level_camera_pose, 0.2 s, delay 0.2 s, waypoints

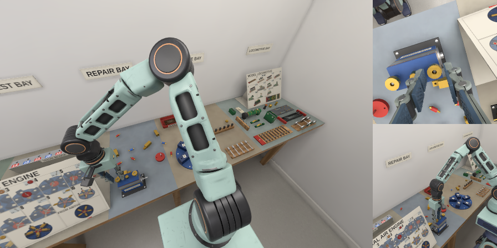R -321 575 226, 0 100 0, -94 0 -35, 32. Base. Camera 715, 0 71 70, 100 0 0
R420644307500600500406500465032 B500500500

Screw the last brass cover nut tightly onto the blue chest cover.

R420644307500600500432500427033 B500499500
